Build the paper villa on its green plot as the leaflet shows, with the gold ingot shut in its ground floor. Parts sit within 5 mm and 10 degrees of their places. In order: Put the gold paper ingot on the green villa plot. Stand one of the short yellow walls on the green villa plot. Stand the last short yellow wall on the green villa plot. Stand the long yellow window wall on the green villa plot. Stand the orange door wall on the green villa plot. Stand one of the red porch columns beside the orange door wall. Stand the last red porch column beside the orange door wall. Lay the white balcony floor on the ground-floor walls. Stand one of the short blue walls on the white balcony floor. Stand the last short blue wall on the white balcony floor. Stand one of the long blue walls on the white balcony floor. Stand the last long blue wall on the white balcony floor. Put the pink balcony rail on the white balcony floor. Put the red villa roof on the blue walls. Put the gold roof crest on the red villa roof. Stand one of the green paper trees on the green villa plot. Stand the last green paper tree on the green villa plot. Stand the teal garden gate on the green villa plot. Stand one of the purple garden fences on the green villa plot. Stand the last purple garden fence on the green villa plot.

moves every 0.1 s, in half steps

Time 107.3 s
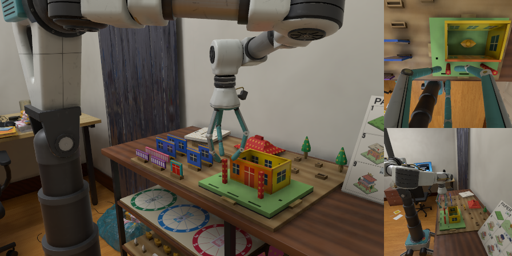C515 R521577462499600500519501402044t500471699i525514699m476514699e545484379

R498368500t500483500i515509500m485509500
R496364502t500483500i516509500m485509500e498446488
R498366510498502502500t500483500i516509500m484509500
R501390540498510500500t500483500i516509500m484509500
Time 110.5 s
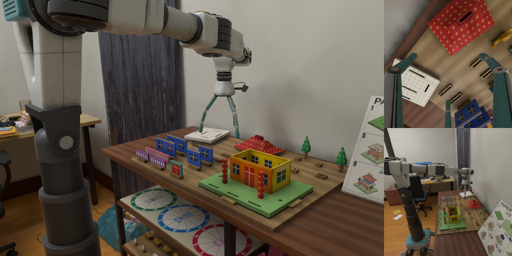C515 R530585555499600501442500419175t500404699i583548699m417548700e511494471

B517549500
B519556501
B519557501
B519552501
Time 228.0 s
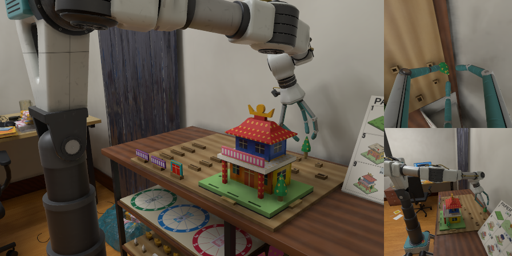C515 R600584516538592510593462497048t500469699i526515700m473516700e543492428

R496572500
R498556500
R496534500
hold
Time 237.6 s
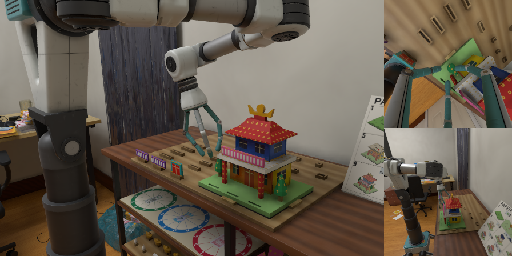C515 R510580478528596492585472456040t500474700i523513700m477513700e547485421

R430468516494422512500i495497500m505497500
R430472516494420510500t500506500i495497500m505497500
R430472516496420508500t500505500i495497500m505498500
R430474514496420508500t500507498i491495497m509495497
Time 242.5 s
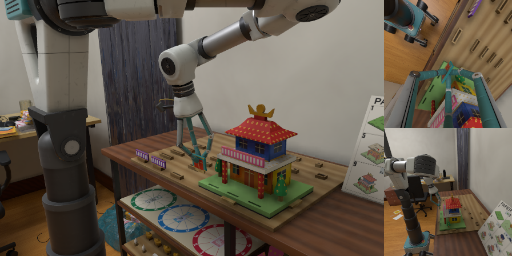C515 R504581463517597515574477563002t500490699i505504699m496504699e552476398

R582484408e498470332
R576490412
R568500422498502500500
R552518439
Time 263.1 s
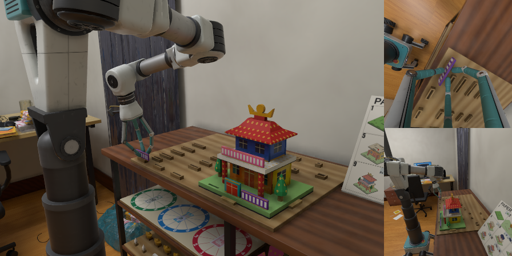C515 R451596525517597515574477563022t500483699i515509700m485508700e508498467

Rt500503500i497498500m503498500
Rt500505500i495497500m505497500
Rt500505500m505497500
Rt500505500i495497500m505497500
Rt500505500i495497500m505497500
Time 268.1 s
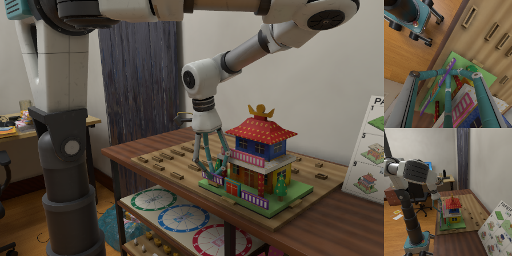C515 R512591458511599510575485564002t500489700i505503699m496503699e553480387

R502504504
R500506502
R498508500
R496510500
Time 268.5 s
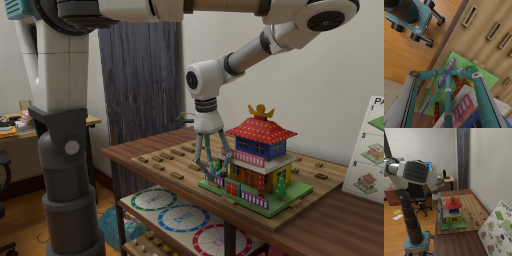C515 R513592458509599510575487564002t500489700i505503699m496503699e553481387

hold
hold
hold
hold
R498498500
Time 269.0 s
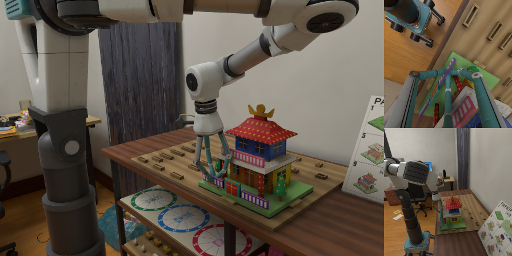C515 R513593458509599510575487564002t500489700i505503699m496503699e553482387

R498500500
R498506500502500496500
R496512500504500492500t500507498i493496497m508495497
Rt500502499i498499499m503498499
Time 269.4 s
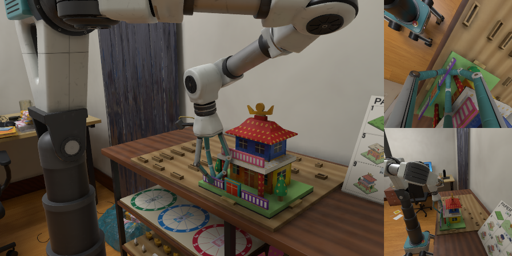C515 R513595458512599511575484564003t500488700i505504699m496503699e553482388

R496504500504500496500t500499500i501500500m499500500
Ri501500500m499500500
Rt500498500i502501500m498501500
Rt500498500i502501500m498501500
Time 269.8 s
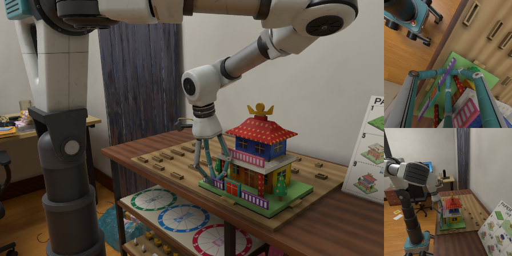C515 R513595458512598512575483564007t500486700i507505699m494505700e553483387

Rt500494500i507503500m493503500
Rt500496500m493504500
Rt500499500m494503500
Rt500502500i502501500
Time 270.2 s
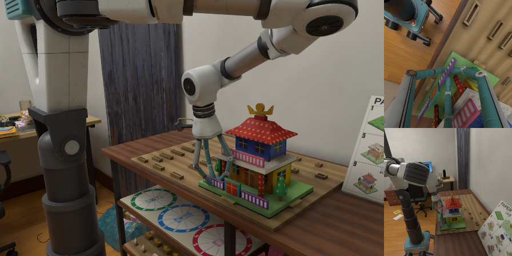C515 R513595458512598512575483564019t500483700i513508699m487508700e553483387

hold
hold
R492480500
R488460502
R480434515498500502500
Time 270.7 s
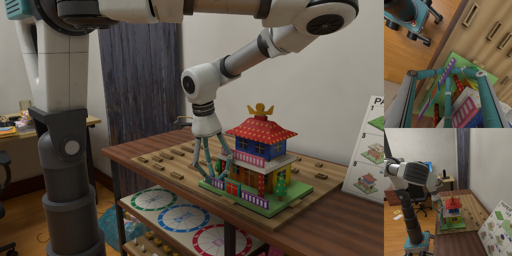C515 R512593458512598512575482564019t500484700i514508699m486508700e553482387

R471418529496500504500
R467408547494500504500e501452544
R465406555494500506500e497450552
R464406559494500506500
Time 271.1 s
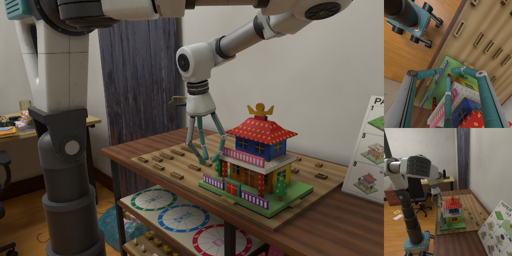C515 R508579464510599510575486564019t500484700i514508699m486508700e553475394

R464406559494500506500t500498500i502501500m498501500
R464406559494500506500t500492500i507504500m493504500
R464406559494500506500t500487500i512507500m488506500
R462406559492500508500t500484500i515509500m485508500
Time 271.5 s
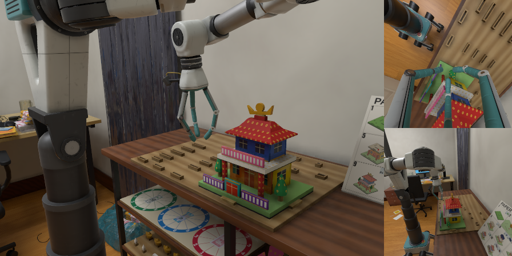C515 R502564473507600506576491565034t500476700i520511699m480512700e551467404

R462406559494500508500t500483500i515509500m485509500
R462406559494500508500t500483500i515509500m485509500e481454552
R464414559494500506500t500483500i515509500m485509500e481460552
R464452557494500506500t500483500i516509500m484509500e481478556
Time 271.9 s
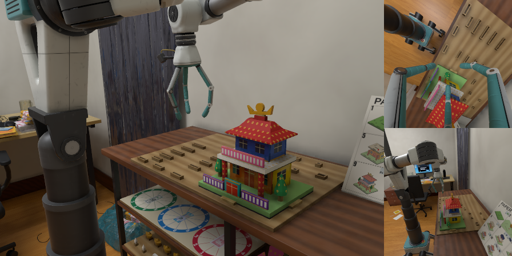C515 R496549483503600502576496565078t500454700i539523700m461523700e548460413

R469496551494500506500t500483500i516509500m484509500
R477532535t500485500i514508500m486508500
R488542518
R494532506i504502500
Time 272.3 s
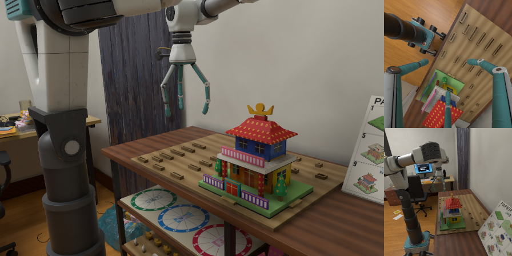C515 R492550490500600499576501565118t500434700i557533700m443533700e546462421

hold
hold
hold
hold
R500480498
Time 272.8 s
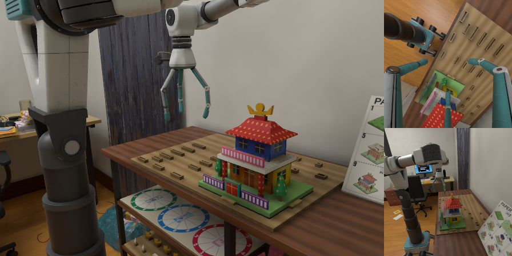C515 R492553490500600500576500565120t500434700i558533700m442533700e546463422

R504460496t500501500i498499500m501499500
R522438489498500498500t500507500i493496500m506496500
R541428481496500498500t500511500i490494500m509495500
R567432470494500498500t500511500i490494500m509495500
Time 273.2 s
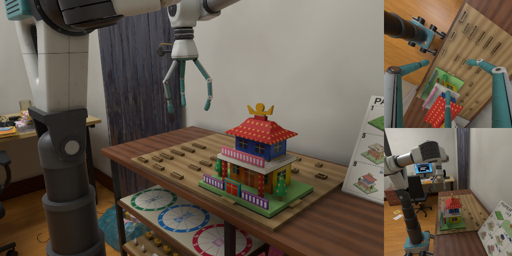C515 R495545488500600499576500565107t500440700i552530700m447530700e547459418

R587444462494500498500t500511500i490494500m509495500
R597456455494500498500t500511500i490494500m510494500e516484416
R601462453494500496500t500511500i490494500m510494500
R601462453494500496500t500512500i490494500m510494500
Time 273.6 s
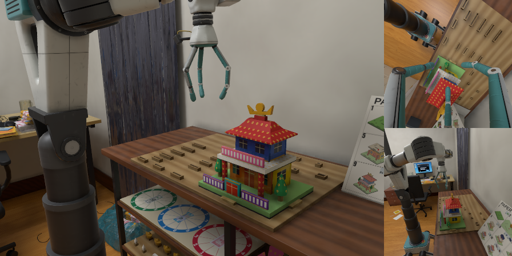C515 R511536481501600496576501565079t500455700i539522700m459523700e549456405

R601464453492500496500t500512500i489494500m510494500
R601464455t500513500i489494500m511494500
R601464455492502496500t500513500i489494500m511494500
R601466455t500513500i489494500m511494500e502494436
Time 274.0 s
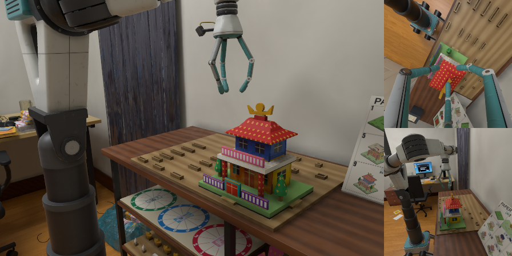C515 R528531473503600493576503565048t500471700i526515700m472516700e550455393

R597472455494500496500t500506500i495497500m511494500e499494446
R583494462494500498500t500505500i495497500m505497500
R563518470t500503499i498499499m502499499
R538532483496500498500t500508497i491495497m506496497
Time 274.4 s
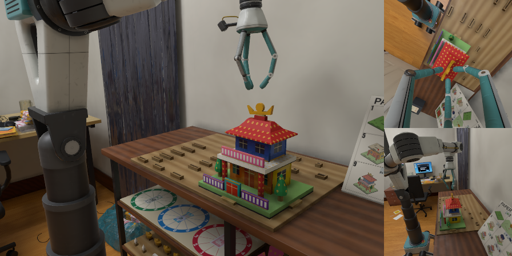C515 R544529466504599490576504564030t500479700i519511700m481511700e551455386

R518536492t500501500i498499500m502499500
R504526498
R498516500
R496506500
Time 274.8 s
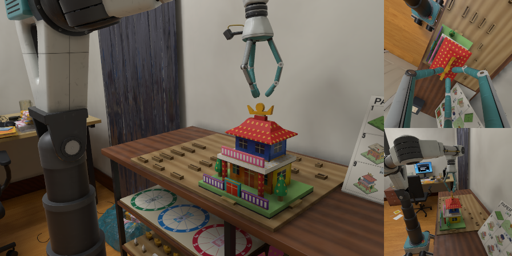C515 R546534465504599489576504564026t500481700i516509700m483510700e551458385

R496504500
hold
hold
hold
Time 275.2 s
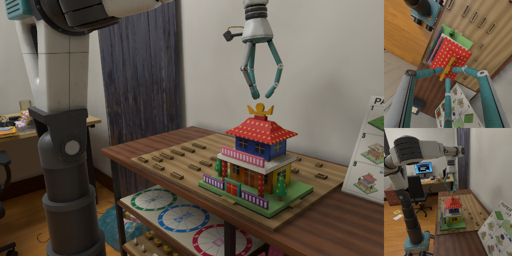C515 R546535465505599489576504564026t500481700i516510700m483510700e551458385

hold
hold
hold
R494496500
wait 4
R498514500
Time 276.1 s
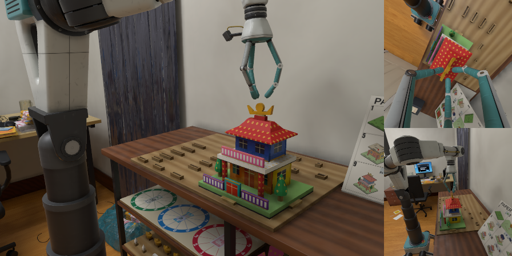C515 R546535465505599489576504564026t500481700i516510700m483510700e551458385

R500530498
R500542496
R500540496
R498526498
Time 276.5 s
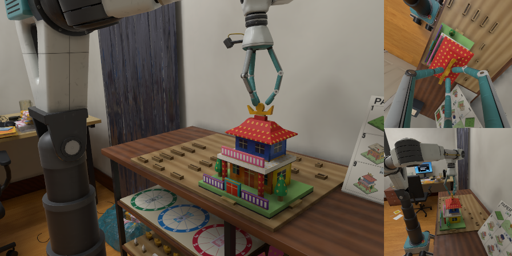C515 R547541464504599489576504564026t500481700i516510700m483510700e552461385

hold
hold
Rt500504500i497498500m503498500
R498498500t500506500i496497500m505497500
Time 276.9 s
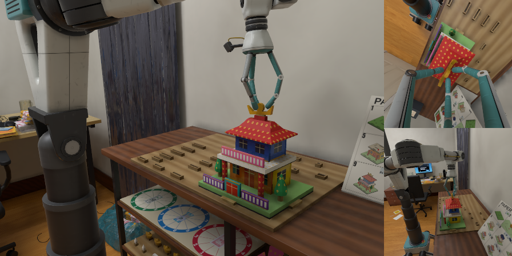C515 R547542464505599489576504564025t500481700i516509700m483510700e552461385

Rt500506500i496497500m505497500
Rt500506500i495497500m505497500
Rt500506500i495498500m505497500
Rt500501500i499500500m505497500
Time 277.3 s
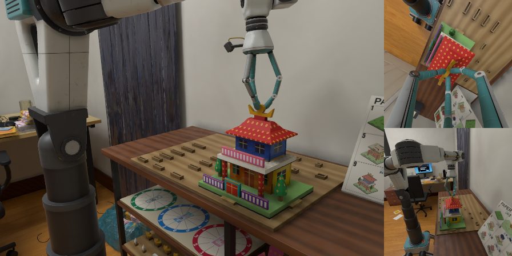C515 R547542464505599489576504564013t500488700i511507700m489507700e552461385

Rt500505498i495497498m505496498
Rt500509496i490493495m509493495
Rt500510496
Ri491493496
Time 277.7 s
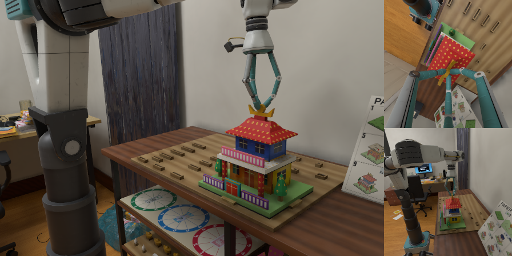C515 R547542464505599489576504564007t500489699i507506698m494506699e552461385

R496498500t500507497i497494498m502494498
Rt500506498i500494499m500495499
hold
Ri501494499m500495499
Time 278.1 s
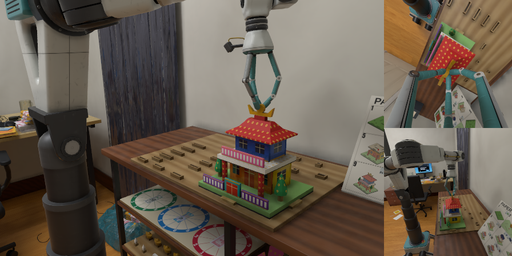C515 R547543464505599489576504564007t500488699i507506698m493506698e552461385

Rt500508498
hold
R498500502500500504500m499495500
R500502502
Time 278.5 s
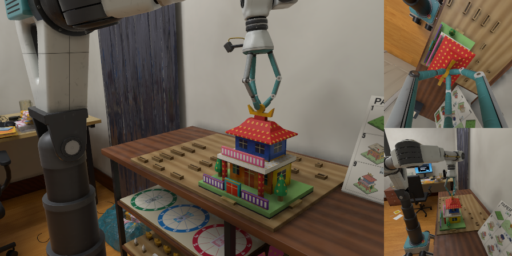C515 R547543464504599489576504564007t500488700i508505698m493505698e552462385

hold
hold
hold
R496500500498500500500t500506498i500496500m500496499
Rt500502499i500498500m500498500
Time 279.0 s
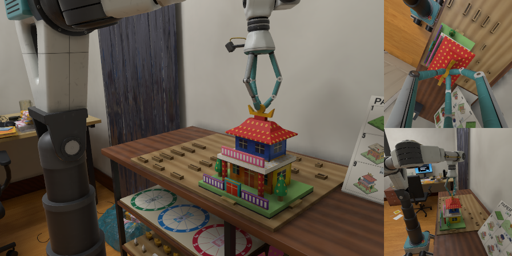C515 R547543464503599489576505564007t500488700i508505698m493505699e552462385

R496498500t500499500i501500500m499500500
Rt500499500i501501500m498501500
Rt500498500i502501500
Rt500498500i503501500m497501500
